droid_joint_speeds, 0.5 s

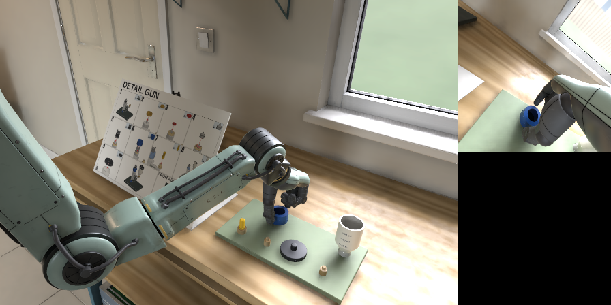R joints 14 11 98 12 -72 -18, 641 -78 42, 3 1 -100, 100 7 3, 38, tips 19 17 148, 20 95 150, 8 52 89, -13 49 80. Torso joints 692. Camera 85 -442 565, 62 61 -49, 71 -71 2

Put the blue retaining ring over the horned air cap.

[0.00, 0.00, -0.01, 0.00, 0.01, 0.00, 0.74, 0.000, 0.012, 0.000, 0.001, -0.009, 0.000, 0.000, 0.000, 0.000, 0.000, 0.000, 0.000, 0.000]
